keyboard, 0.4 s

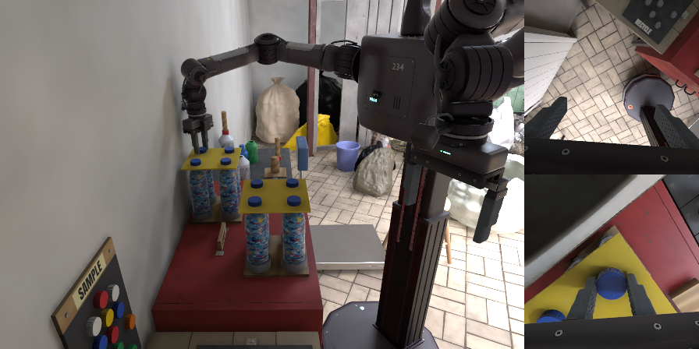R -246 462 1210, 0 100 0, 56 0 83, 36. L 265 293 451, 0 100 0, -48 0 88, 110. Base. Camera 1602, -2 43 90, 100 4 0

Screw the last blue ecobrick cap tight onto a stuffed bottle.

R> r2 e1 x14
